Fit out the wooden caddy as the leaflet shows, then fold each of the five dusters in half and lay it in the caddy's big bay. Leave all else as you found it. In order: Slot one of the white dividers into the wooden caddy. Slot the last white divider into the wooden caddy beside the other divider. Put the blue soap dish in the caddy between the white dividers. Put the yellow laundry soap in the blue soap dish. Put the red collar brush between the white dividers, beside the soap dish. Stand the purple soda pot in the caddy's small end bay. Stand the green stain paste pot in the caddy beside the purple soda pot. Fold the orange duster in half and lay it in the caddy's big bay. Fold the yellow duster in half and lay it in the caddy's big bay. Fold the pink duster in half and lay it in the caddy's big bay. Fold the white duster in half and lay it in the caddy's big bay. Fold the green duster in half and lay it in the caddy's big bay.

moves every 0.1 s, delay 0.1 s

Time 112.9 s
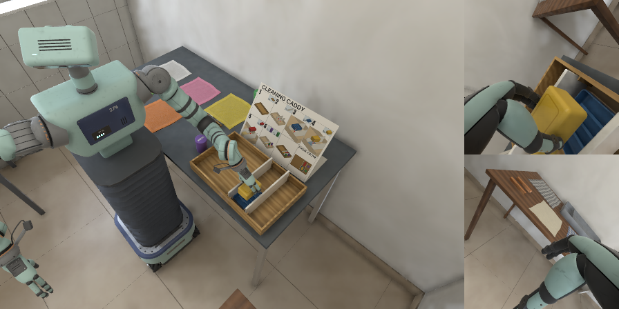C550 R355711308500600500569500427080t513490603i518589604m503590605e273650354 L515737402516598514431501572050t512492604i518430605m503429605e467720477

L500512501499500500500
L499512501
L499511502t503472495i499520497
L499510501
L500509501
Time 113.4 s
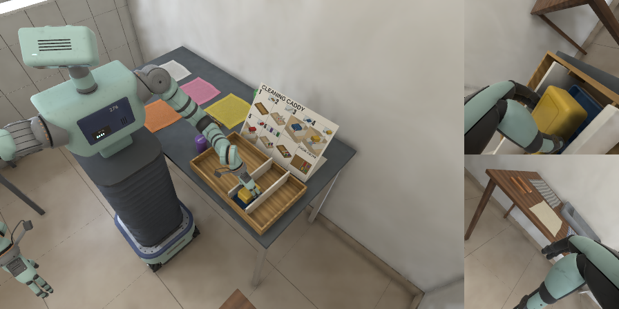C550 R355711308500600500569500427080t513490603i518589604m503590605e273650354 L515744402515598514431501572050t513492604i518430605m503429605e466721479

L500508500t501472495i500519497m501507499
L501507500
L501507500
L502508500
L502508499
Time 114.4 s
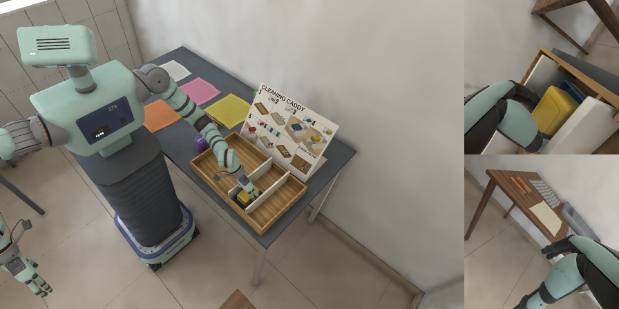C550 R355711309500600500569500427080t513490603i518589604m503590605e273650354 L514749402517598512430504572050t513493605i518430605m503430606e464722480

L503505499t502474496i499517498
L503503499m501507498
L503501499
L503500499
L503498499t501473495i500518497
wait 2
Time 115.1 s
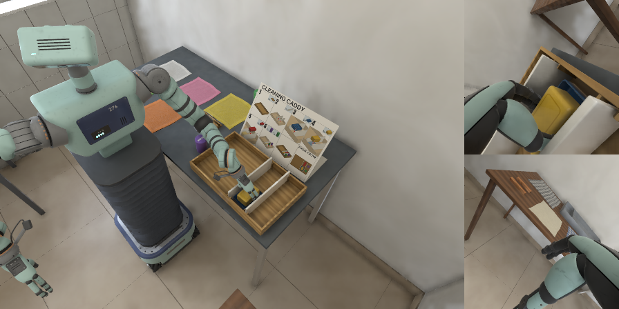C550 R355711309500600500569500427080t513490603i518589604m503590605e273650354 L514749402517598512431503572050t513493605i517430605m504431606e464722480

Lt500477497i500515498m500506498
L503499499501500502500t500492500i500505500m500502500
Lt500501500i500499500m500499500
Lt500501500i500498500
L502499499t500502500i500498500m500497499
Lt500502500i500498500m500496499
Lt500504499i500497500m500495499
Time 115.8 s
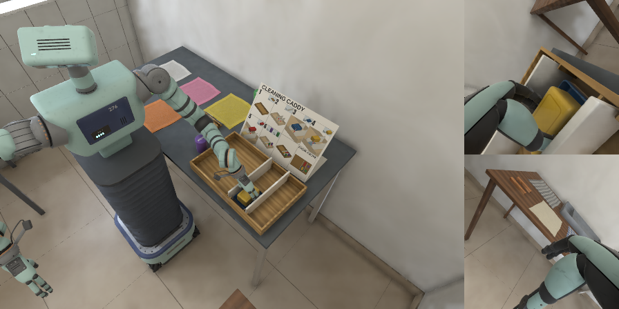C550 R355711309500600500569500427080t513490603i518589604m503590605e273650354 L515749402516598512431503572053t514494605i518427606m504430607e464722480

Li500498500m500494499
Lt500505499i499500500m500493498
Lt500506499m500493498
Lt500507499i500501500m500492498
Lt500510498i500499500m500489497
Lt499511498i500497500m500487496
Lt499512498i500497500m500486495
Lt498514498m500485495
Lt498515497m500485494
Lt498516497m500484494
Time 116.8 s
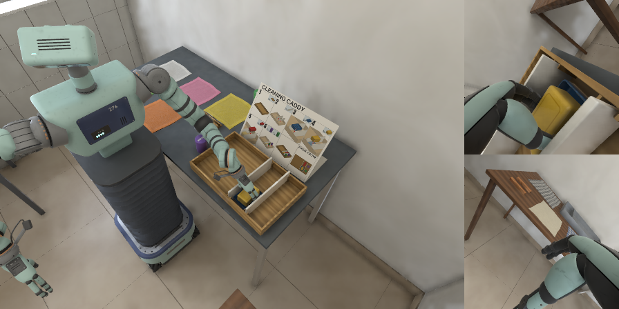C550 R355711309500600500569500427080t513490603i518589604m503590605e273650354 L514749402516598513430502571053t513492606i517424606m504429606e464722480

Lt498517496m499483494
Lt498519496m499482494
Lt498520495m500481493
Lt499522495
Lt499523494m500480492
Lt500520496i500505500m500499497
Lt500504500i500513500m500507498
Lt500490500i500520499m500512497
L501499500t500488499i500515499m500509497
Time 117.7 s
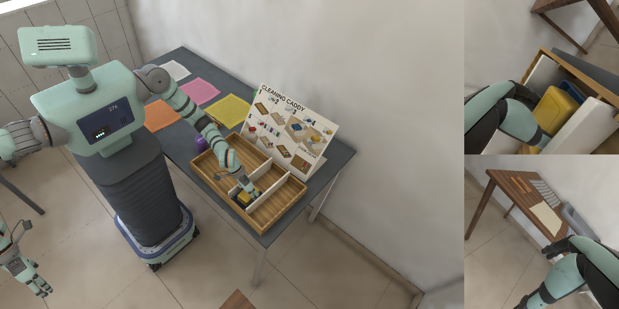C550 R355711309500600500569500427080t513490603i518589604m503590605e273650354 L515749402516598512430503572051t513495606i517431606m503432606e464722480

L501499501t501479500i500517497m500514497
L501498501t501485501i500511498m500511498
L501496501t500490501i500508499m500510499
L500495501t500493500i500505499m501508498
L500494501t499495500i500504499m501507498
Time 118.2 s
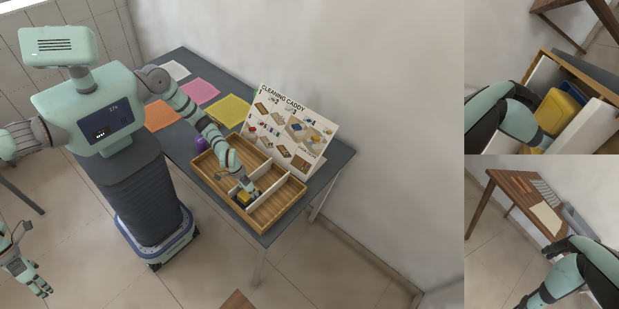C550 R356711308500600500569500427080t513490603i518589604m503590605e273650354 L515748402515598513431501572052t514498606i518433605m503434606e465722480

L500493501t499497500i500503499
L499492501t498499500i500502500m500505498
L499492502t498501500i500501500m500505499
L499492502t498502500i500500501
L499491502
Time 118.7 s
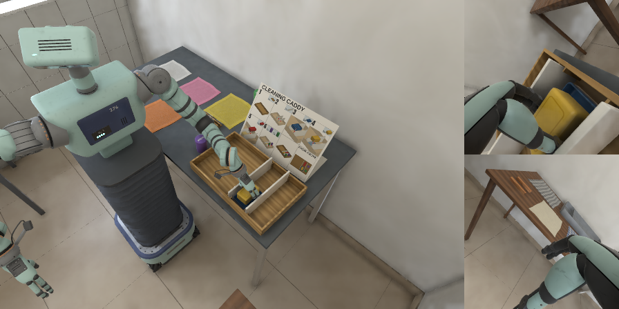C550 R356711308500600500569500427080t513490603i518589604m503590605e273651354 L515745402515598513430501572053t513500606i518433605m504434606e465721479

L499490502t498501500i500501500
L499489501t499498500i500503499
L499488501t499496500
L499488502t499494500i500504499m500506498
Lt499496501i500503500
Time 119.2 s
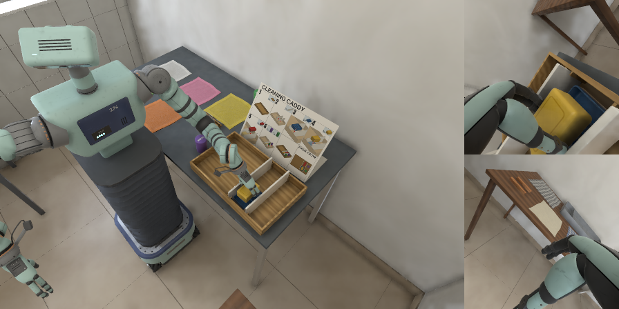C550 R355711308500600500569500427080t513490603i518589604m503590605e273651354 L515740402515598513431501572052t513499606i518434605m504434606e466721478

Lt499499500i500502500
L499498501t499500500i500501500m500505499
Lt499498500i500502500
L499498501t499496501i500503500m500506499
L500501501
L500504501500501500500t499497500i500502500
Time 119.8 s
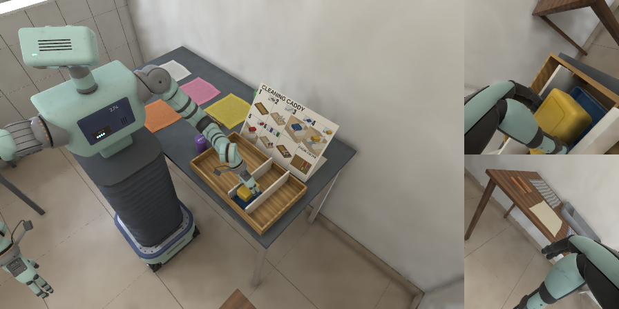C550 R356711308500600500569500427080t513490603i518589604m503590605e273650354 L515740402515598513431501572053t513500606i518434605m503434606e466721478

L500506500t499496501i500503500
L501506500500501500500t500490501i500504500
L501505501t500493501
L500504501t500492501
L499504501t499495500i500503499
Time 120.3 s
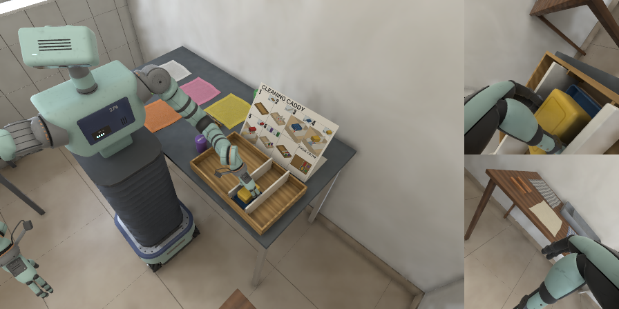C550 R355711308500600500569500427080t513490603i518589604m503590605e273650354 L515744402515598513432501573053t513500606i518434606m503434606e466721479

L499504501t499496500i500502499
L500504501t499498500
L500503501t500499500i499500500m500505499
Lt499500500i500499500m500504499
Lt500501500
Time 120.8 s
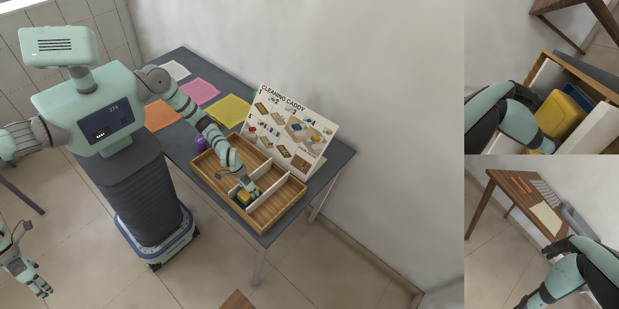C550 R355711308500600500569500427080t513490603i518589604m503590605e273650354 L515747401515598513432501573053t513501605i517434605m503436606e465721479

Lt499502500m500503499
Lt499503499
L500500502t500500499i500493500m500493500
Lt500500499i500491501m500489500
Lt500501500i500492500m500488500
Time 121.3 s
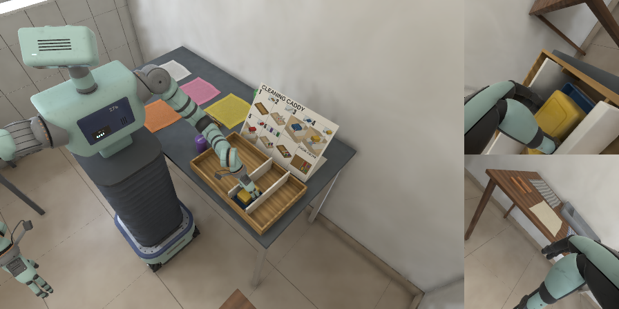C550 R355711308500600500569500427080t513490603i518589604m503590605e273650354 L515747402516598513432501573055t513500605i518430605m503434606e465721479

Lt500502500m500488499
L501499500m500489499
Lm500489499
Lm500489499
Lm500488499
Lm499488499
hold
Lm499488499
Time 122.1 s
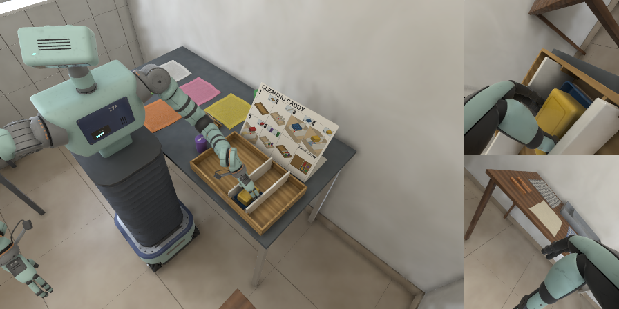C550 R355711309500600500569500427080t513490603i518589604m503590605e273650354 L515747402515598513432501573058t512498606i518424605m503429606e465721479

hold
Lm499488499
hold
L502496499m500488499
L502493499
L501491500
L501491500
L501490499m500492499
L500489500m500495500
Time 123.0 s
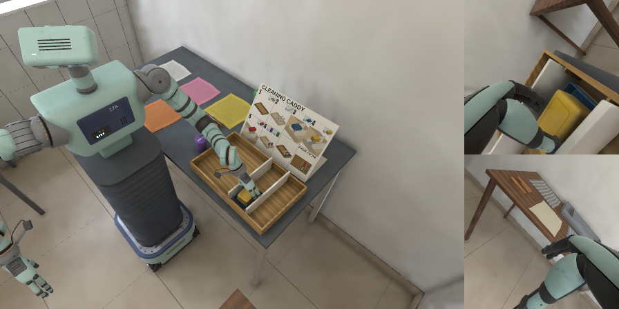C550 R355711308500600500569500427080t513490603i518589604m503590605e273650354 L515744402515598513432501573060t513499606i518424605m503426606e466721479

L500489500m500498500
L500490501m500502501
L499488503m500506500
L499484506m500504500
L499479510
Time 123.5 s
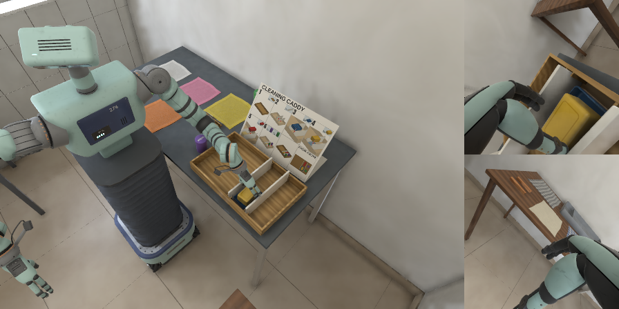C550 R356711308500600500569500427080t513490603i518589604m503590605e273650354 L515738402515598513432501573061t513500605i518424605m503428606e466720478

L498476512
L498476512m500500499
L499477512e506496503
L500482509
L500488506
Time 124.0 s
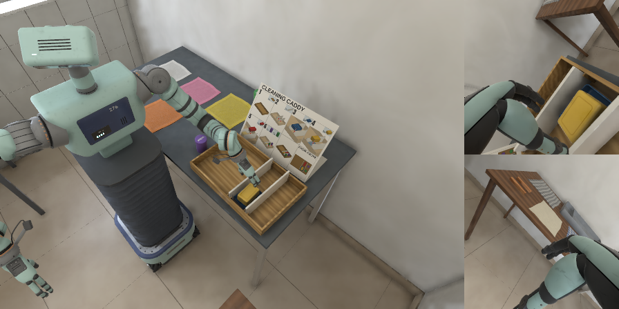C550 R355711308500600500569500427080t513490603i518589604m503590605e273651354 L514726408515598513432501573062t513501605i518424605m503428605e468719479

L499493504
hold
hold
hold
L500499506t500502499i500494500m500490500
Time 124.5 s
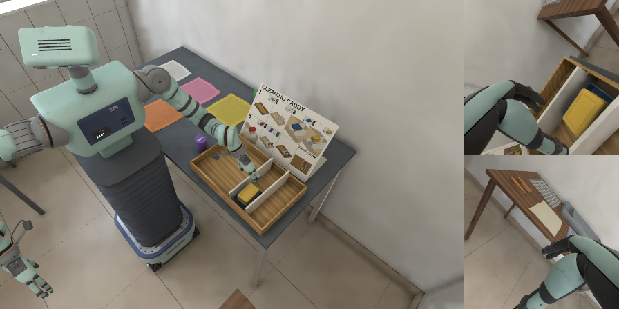C550 R355711308500600500569500427080t513490603i518589604m503590605e273651354 L514724409515598513432501573062t513501605i518424605m503428605e469719479

L499499513499498501500
L499498521498497502500
L499497527497496502500
L498497535497494503500
L497497542496493504500
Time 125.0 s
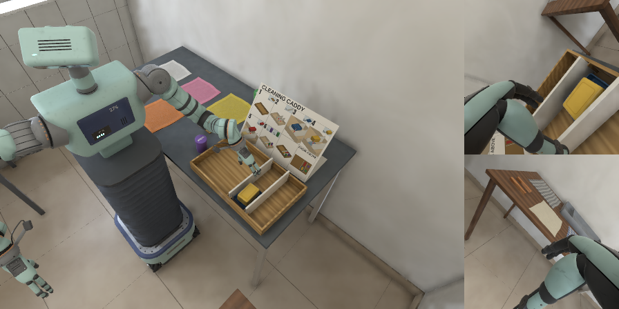C550 R355711308500600500569500427080t513490603i518589604m503590605e273651354 L513724421511599510427501568071t513503604i518419605m503419605e465721488

L497497546496492504500
L496498548496492504500
L495498548495492504500
L494497548495491504500
L492498548494490504500e474502529
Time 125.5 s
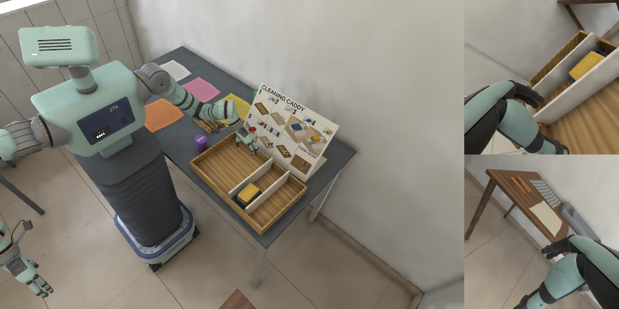C550 R355711308500600500569500427080t513490603i518589604m503590605e273650354 L511723447503600501417502556071t513503604i518419605m503419605e455722507

L491499547494490503500e470503527
L489498547494490503500e468501526
L488498548493489503500e465500525
L487499547492488503500e462500522
L485500546492488503500e461500518
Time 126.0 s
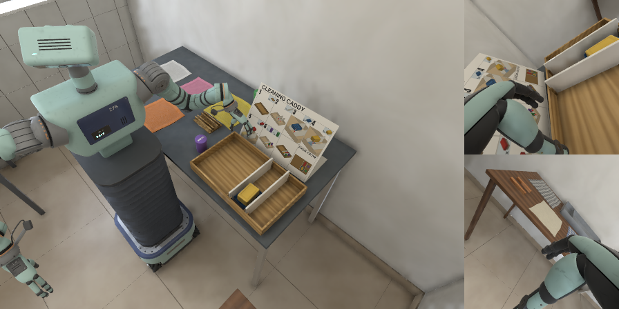C550 R355711309500600500569500427080t513490603i518589604m503590605e273650354 L505722472498599487407503538071t513503604i518419605m503419605e436723521

L485500546492488503500e460499515
L485500547492488503500e461497512
L484500546492488502500e461496510
L484500545492488502500e463495507
L485500546492488502500e467494505
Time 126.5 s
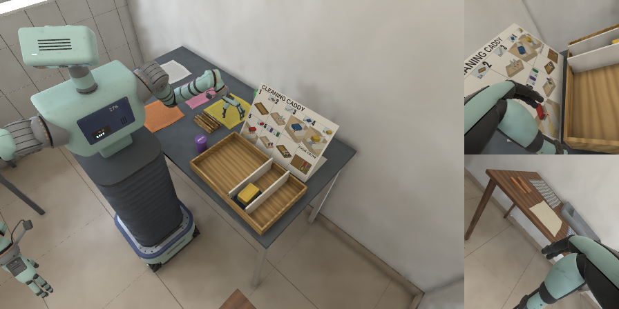C550 R355711309500600500569500427080t513490603i518589604m503590605e273650354 L496722497499596470401504515071t513503604i518419605m503419605e415722528

L487500546492488502500e471494504
L490501544491488502500e477495502
L495501542490488501500e484496500
L501502538490488500500e492498499
L506502534490488499500e498501498
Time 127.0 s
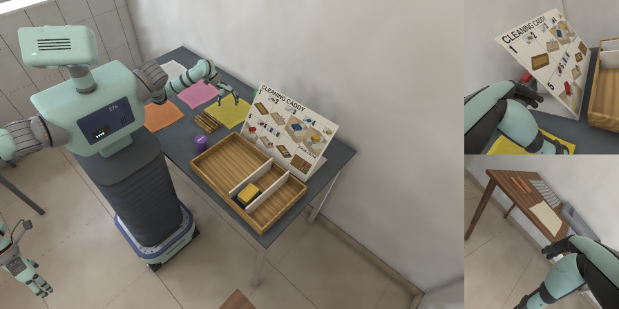C550 R355711309500600500569500427080t513490603i518589604m503590605e273650354 L492723520506588453400502492071t513503604i518419605m503419605e404719529

L512502530490488498500e505504497
L516502527490488497500
L517503525490488497500
L518503524489488497500
L519503524489488496500e516506495
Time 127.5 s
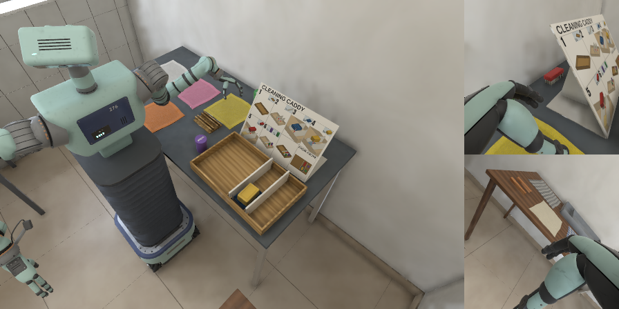C550 R355711309500600500569500427080t513490603i518589604m503590605e273650354 L501724535522576439405502469071t513503604i518419605m503419605e408721528

L519503523490489496500e518506495
L523504521490489496500e520505495
L528505517490488496500e524505493
L533508512492489497500e528506491
L537510506493491497500e531506489
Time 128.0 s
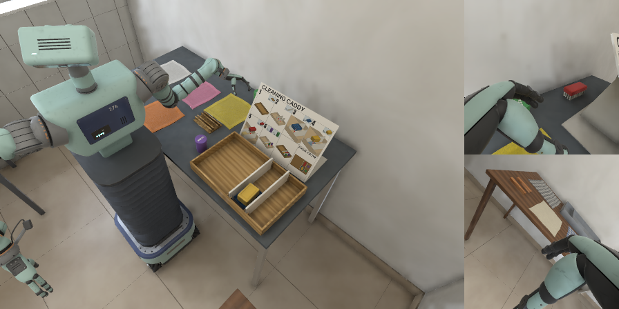C550 R355711309500600500569500427080t513490603i518589604m503590605e273650354 L515727546540561431413500450071t513503604i518419605m503419605e421723525

L539510501494492496500
L539510497496492496500
L539510495497493497500
L539510494497494497500
L539510494497494497500
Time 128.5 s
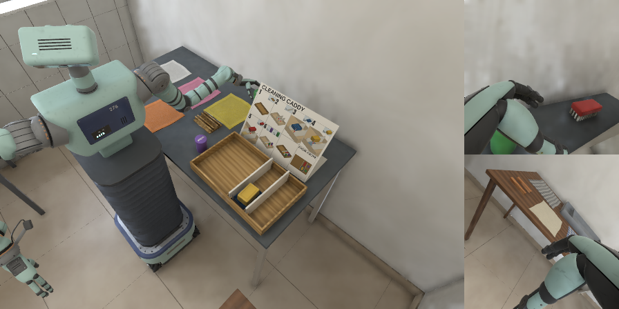C550 R355711309500600500569500427080t513490603i518589604m503590605e273650354 L537733545552551432421500439071t513503604i518419605m503419605e437725519

L537510493497494497500
L533510492498495498500e528497486
L529509491499497499500e525496487
L526509488499498499500
L524509487
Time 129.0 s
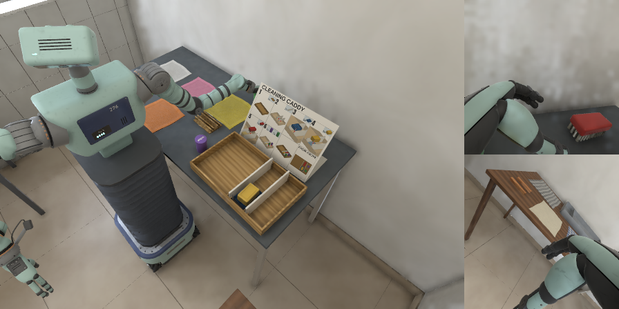C550 R356711309500600500569500427080t513490603i518589604m503590605e273650354 L554739541559545433425500434071t513503604i518419605m503419605e451722512

L522510487
L521510487
L520510487
L518509488500499500500
L514506491
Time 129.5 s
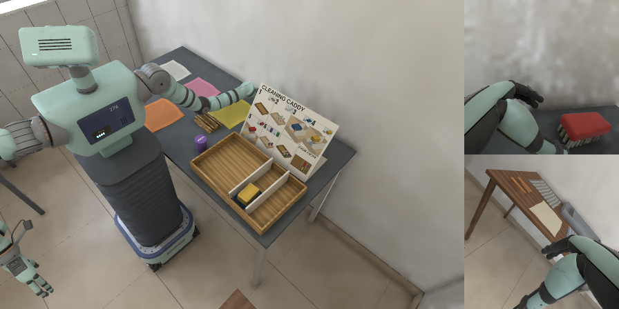C550 R356711309500600500569500427080t513490603i518589604m503590605e273650354 L566746534559545433425500433071t513503604i518419605m503419605e461718509

L509504495
L504501498
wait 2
L499499500
hold
L501500499
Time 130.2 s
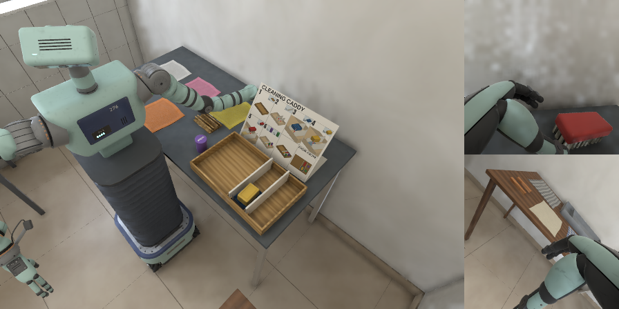C550 R356711309500600500569500427080t513490603i518589604m503590605e273650354 L568747532560545434426500433071t513503604i518419605m503419605e463717508

L504501496
L506503494
L507504492
L508504492
L509504492
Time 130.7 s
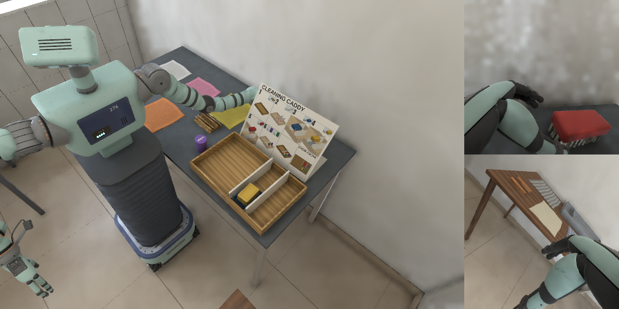C550 R356711309500600500569500427080t513490603i518589604m503590605e273650354 L571749529560545434426500433071t513503604i518419605m503419605e467715507

L509504492
L508504491
L509503491
L509502491
L508500491
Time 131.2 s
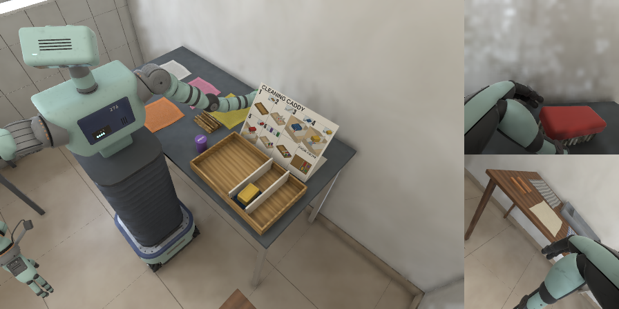C550 R356711309500600500569500427080t513490603i518589604m503590605e273650354 L577752524560545434426500433071t513503604i518419605m503419605e473710505

L506500493
L504500495
hold
hold
L499498500
